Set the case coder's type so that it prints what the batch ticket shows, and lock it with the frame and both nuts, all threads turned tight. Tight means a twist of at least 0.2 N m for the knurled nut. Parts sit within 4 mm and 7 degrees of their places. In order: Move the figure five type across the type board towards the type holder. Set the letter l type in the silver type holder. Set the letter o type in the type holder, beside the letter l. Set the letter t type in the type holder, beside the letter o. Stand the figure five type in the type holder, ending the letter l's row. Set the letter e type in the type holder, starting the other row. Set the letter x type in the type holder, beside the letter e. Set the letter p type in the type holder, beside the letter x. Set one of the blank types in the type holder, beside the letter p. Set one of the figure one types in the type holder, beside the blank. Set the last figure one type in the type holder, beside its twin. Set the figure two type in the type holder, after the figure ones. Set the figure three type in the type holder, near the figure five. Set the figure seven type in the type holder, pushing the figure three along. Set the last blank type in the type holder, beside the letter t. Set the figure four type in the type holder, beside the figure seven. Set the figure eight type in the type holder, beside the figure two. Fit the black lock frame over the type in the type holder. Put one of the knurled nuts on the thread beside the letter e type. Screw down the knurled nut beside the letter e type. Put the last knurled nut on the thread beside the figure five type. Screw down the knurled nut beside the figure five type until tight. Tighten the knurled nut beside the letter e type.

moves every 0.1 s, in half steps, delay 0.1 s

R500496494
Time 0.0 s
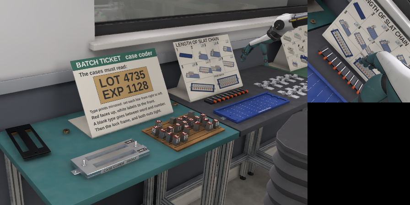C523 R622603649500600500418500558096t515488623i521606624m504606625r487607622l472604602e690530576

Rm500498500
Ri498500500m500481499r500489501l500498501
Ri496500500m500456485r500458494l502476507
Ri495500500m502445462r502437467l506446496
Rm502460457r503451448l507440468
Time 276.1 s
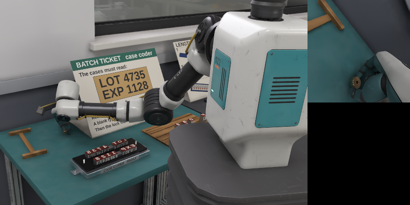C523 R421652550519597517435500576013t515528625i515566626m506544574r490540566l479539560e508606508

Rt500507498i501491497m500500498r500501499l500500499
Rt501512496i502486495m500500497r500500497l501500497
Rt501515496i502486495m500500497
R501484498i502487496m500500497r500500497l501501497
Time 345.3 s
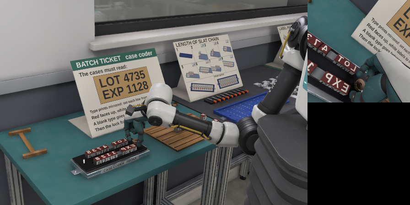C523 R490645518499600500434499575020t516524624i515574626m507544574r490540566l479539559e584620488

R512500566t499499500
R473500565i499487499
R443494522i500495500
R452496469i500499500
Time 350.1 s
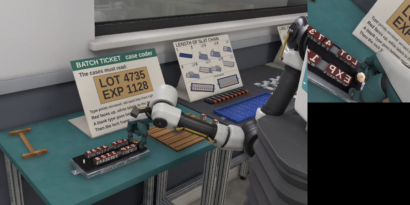C523 R494645521500600501434499575023t517524624i516580626m507544574r490540566l479539559e586621493

R446496532i500492499
R446496480i499499500
R486494436
R525494424t511507500i500501500
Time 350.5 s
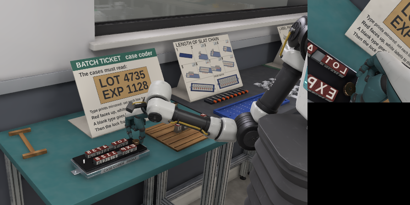C523 R487645526501600500434501576026t505516624i515569625m507544574r490540566l479539559e579618493

R554498464t509509500
R554498516t502502500
R520500560t499500500
R482500570i499487499
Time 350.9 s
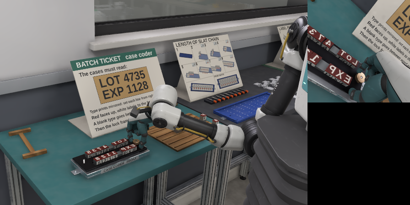C523 R493645521500600501434499575022t517525624i516580626m507544574r490540566l479539559e586621493

R448496532t499499500i500492499
R446496480i500499500
R483494437
R525494424t511507500
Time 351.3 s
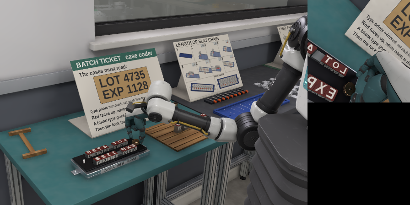C523 R487645526501600500434501576026t505516624i516569625m507544574r490540566l479539559e579618493

R555498462t509509500
R556498517t502502500
R520500560t499500500
R481500572i498487498
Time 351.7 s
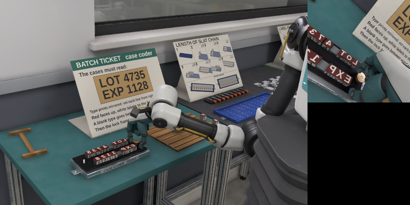C523 R494645521500600501434499575023t516525624i516580626m507544574r490540566l479539559e586621493

R446496532t499499500i499492499
R446496480i500499500
R484494435
R525494424t512507500
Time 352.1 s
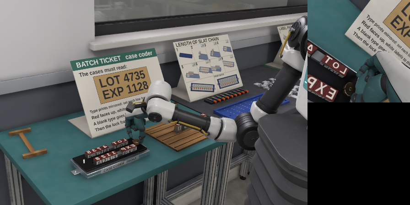C523 R487645526501600500434501576026t504516624i515569625m507544574r490540566l479539559e579618493

R555498462t510509500i500501500
R556498517t502502500
R520500560t499500500i499495499
R481500572t498499500i498488499
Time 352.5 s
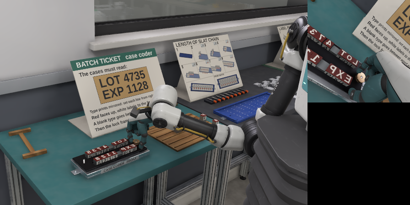C523 R493645521500600501434499575023t517524624i517580626m507544574r490540566l479539559e586621493

R448496532i499492499
R445496481i499498500
R486494436i500501500
R525494424t510508500
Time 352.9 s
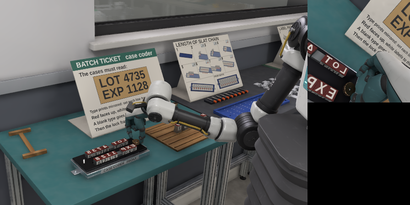C523 R487645526501600500434501576026t505515624i515569625m507544574r490540566l479539559e579618493

R555498462t509509500
R554498516t502502500
R518500560i499494499
R484500569t499499500i499487499
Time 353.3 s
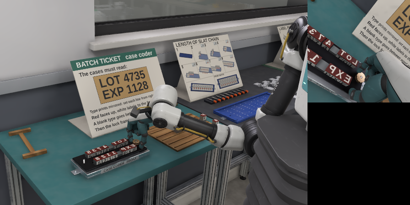C523 R494645521500600501434499575023t516525624i516580626m507544574r490540566l479539559e586621493

R470496526t499499500i500492499
R483496473i500498500
R497496455i499501500
hold
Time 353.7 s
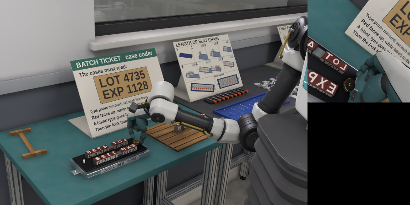C523 R490645524500600500435500576019t514523624i515569625m507544574r490540566l479539559e582620493

Ri500501500
hold
hold
hold
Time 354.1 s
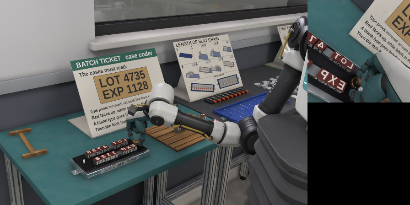C523 R490645523500600500435500576019t515523624i515570625m507544574r490540566l479539559e582620493

R503496471
R510496454
R528496475
R541498517
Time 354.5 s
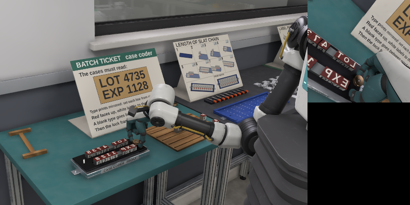C523 R491645518500600500434500576022t515523624i515577626m507544574r490540566l479539559e584620488

R516500556i500489499
R479498567498502499500i499485499
R446494532i500491499
R445496481i500499500
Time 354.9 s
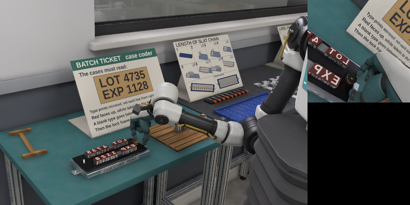C523 R491645528500600500435500576019t515522624i515568625m507544574r490540566l479539559e582619498

R485496437i500502500
R526494426t511509500i500503500
R557498463t508509499
R554498516t502502500
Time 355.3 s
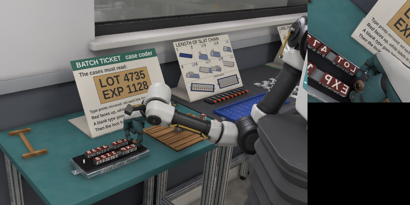C523 R490645518500600499435500576020t515523624i515571625m507544574r490540566l479539559e584620488

R518500560t499500500
R483500573i497488499
R449496533t499499500i499491499
R447496482i500498500
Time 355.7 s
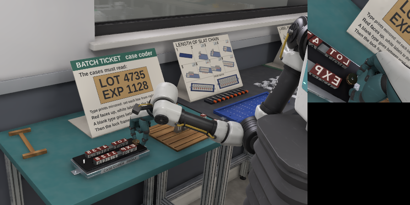C523 R491645528500600499435500576019t515523624i515570625m507544574r490540566l479539559e582619498

R483496437i500501500
R524494426t511508500
R555498462t509509500
R555498514t502502500
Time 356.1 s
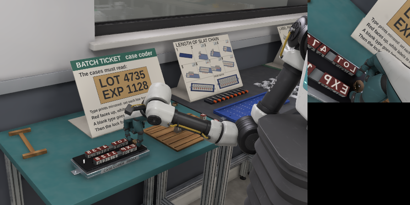C523 R490645518500600500435500576020t515523624i515572626m507544574r490540566l479539559e584620488

R519500558t499500500
R483500573i497488499
R449496533
R447496482i500498500
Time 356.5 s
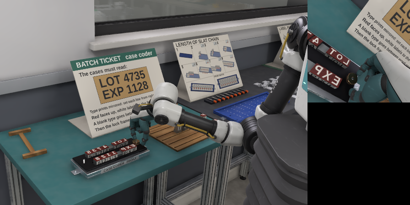C523 R491645528500600499435500576019t515523624i515570625m507544574r490540566l479539559e582619498

R483494437i500501500
R523494423t510508500
R555498462t508509500
R557498515t502502500
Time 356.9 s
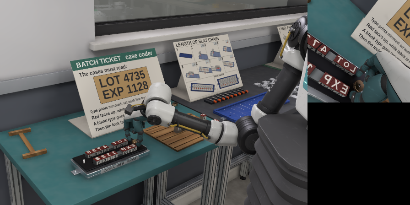C523 R490645518500600500435500576020t515523624i515572626m507544574r490540566l479539559e584620488

R520500560t499500500
R481500572i499486498
R445494533t499499500i500491499
R445496481i500499500
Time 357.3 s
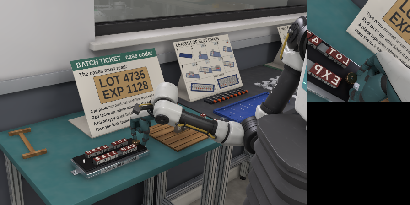C523 R491645528500600499435500576019t514523624i515569625m507544574r490540566l479539559e582619498

R484496435
R526494422t513506500
R553496461t512508500
R554498512t503502500
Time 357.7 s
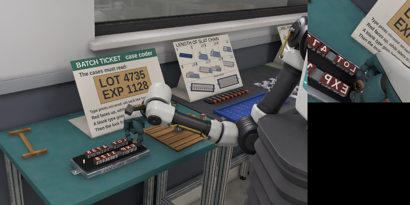C523 R490645518500600500435500576020t515523624i515572626m507544574r490540566l479539559e584620488

R520500534t499500500
R488500530i499487498
R474498511t498499500i500487498
R481496499
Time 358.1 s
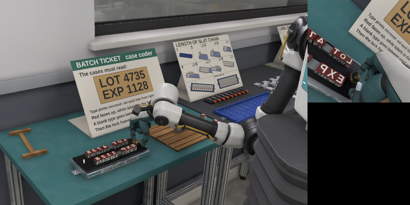C523 R492645523500600499435500576018t516524624i516570625m507544574r490540566l479539559e583620493

Ri499500500
R500496496i500503501
Ri500503501
R504486502t500495500i500507500
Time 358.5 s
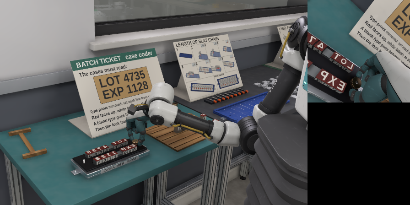C523 R490645522500600500435500576018t515523624i515569625m507544574r490540566l479539559e582620492

R507462505
R517448522502504501500
R533452551502510501500
R551468580500516500500
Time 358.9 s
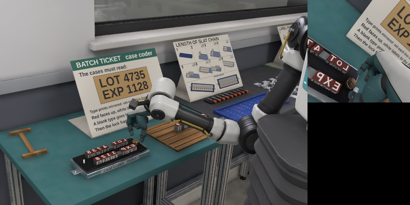C523 R492639525500600500436500577026t515519624i515575625m507544574r490540566l479539559e583619497

R561482597500518500500
R566494601500518500500
R566498601500518500500
R564498600500520500500
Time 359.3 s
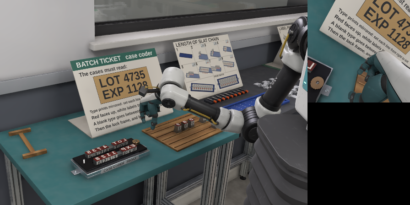C523 R504636544499600500446500584026t515519624i515575625m507544574r490540566l479539559e594617520

R560496601500520500500
R557496602501520498500
R556498606501520498500
R552498608500520500500
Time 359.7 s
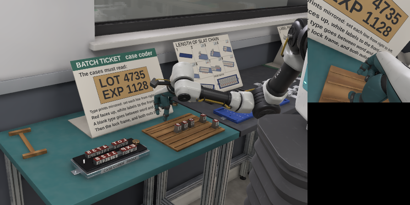C523 R515636565500600500457500590026t515519624i515575625m507544574r490540566l479539559e607603546

R547498611500520500500
R539496609500520500500
R535498610501522498500
R529496607500520500500
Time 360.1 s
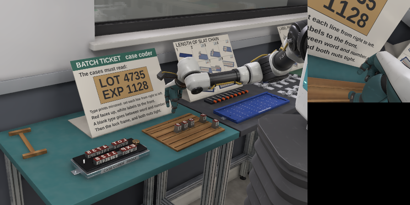C523 R524637587500600500470500595026t515519624i515575625m507544574r490540566l479539559e613573566

R524496610502522501500
R520492614502522501500
R521496617500522500500
R520498612500520500500
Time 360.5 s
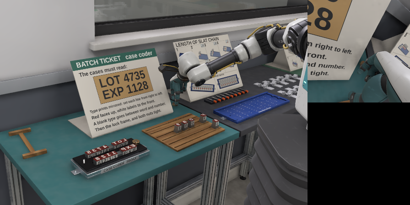C523 R529637609499600500485500599026t515519624i515575625m507544574r490540566l479539559e610563570

R519506599502518501500
R516514580503516499500
R511526557503512499500
R507528531
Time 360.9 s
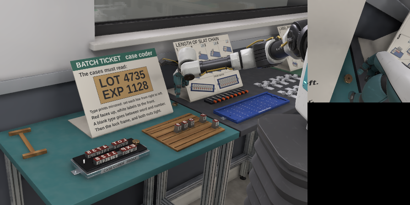C523 R532639628499600499496501600026t515519624i515575625m507544574r490540566l479539559e605578564

R502518512503502499500
R502504501
hold
hold
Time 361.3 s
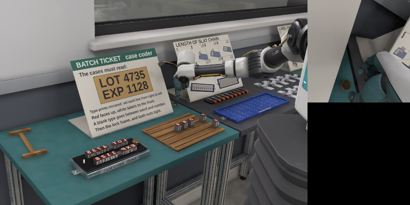C523 R533643631500600500498500600026t515519624i515575625m507544574r490540566l479539559e602582562

hold
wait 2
R500496496
hold
hold
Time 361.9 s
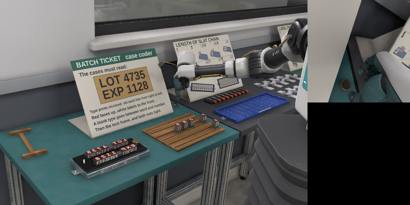C523 R533643631500600500498500600026t515519624i515575625m507544574r490540566l479539559e602582562

hold
R493510497
R489526495500502500500
R490536494
R495532496
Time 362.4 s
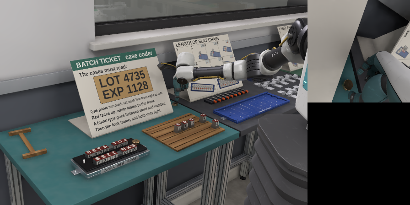C523 R531646631500600500499500600026t515519624i515575625m507544574r490540566l479539559e598587558

R499522497
R502514496
R502508496
R502504496
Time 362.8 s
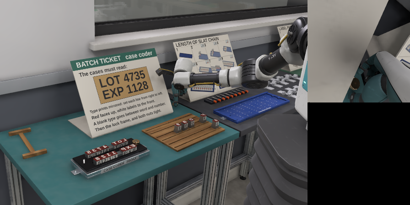C523 R531651631500600500499500600026t515519624i515575625m507544574r490540566l479539559e596590556

hold
hold
hold
Rt500506500i500496500
hold
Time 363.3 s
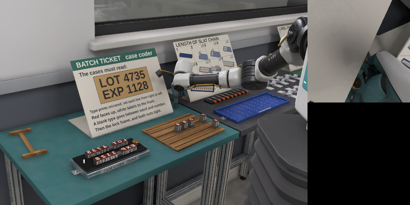C523 R531652631500600500499500600025t515520624i515574625m507544574r490540566l479539559e595590556

hold
Rt500504500i500497500
Rt500503500i500497500
Rt500503500i500497500
Rt500504500i500497500
Rt500504500i500497500
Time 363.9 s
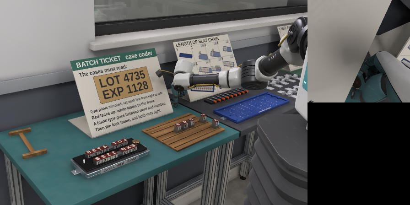C523 R531652631500600500499500600015t515527624i515569625m507544574r490540566l479539559e595590556

Rt500504500i500497500
Rt500499500i500496500
Rt500503499i500498499
Rt501509497i501493498m500500498r500500498l500500498
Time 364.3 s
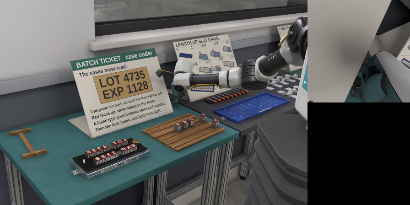C523 R531652631500600500499500600012t515528624i515567625m507544574r490540566l479539559e595590556

Rt501515496i501489497m500500497r500500497
Ri502488497m500500497r500500497l501500497
R504482495m500500497r500500497
R508462492i502487497m500500497r500500497l501501498
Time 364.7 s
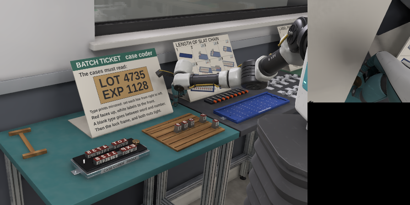C523 R531652630500600500499500600009t515531624i516567625m507544570r490540562l479539556e596590556

R510436482m500500497r500500497l500500498
R505418467500498500500m500500497r500500497l500500498
R494418441500494500500
R479436415498490499500m500500497r500501497l500501498
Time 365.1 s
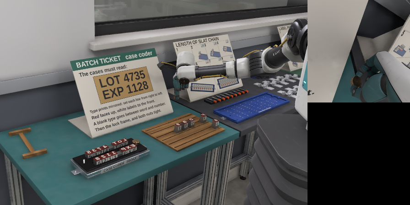C523 R531639625500600501498499600009t515531624i516566625m507544567r490540559l479540554e606577565

R466458395498488499500
R458470387498486499500
R452478387498486499500m500501498r499501499l500501498
R448484390498486499500
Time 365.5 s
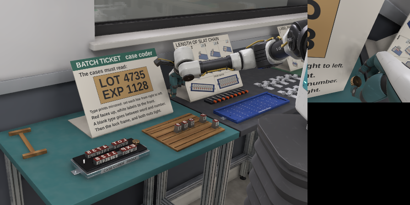C523 R524632605500600501489499599010t515531624i516566625m507544564r490541557l478541552e608576565

R444488390498484499500
R441492391498484499500t502512496r500502499
R440494395500484500500
R438496394500486500500
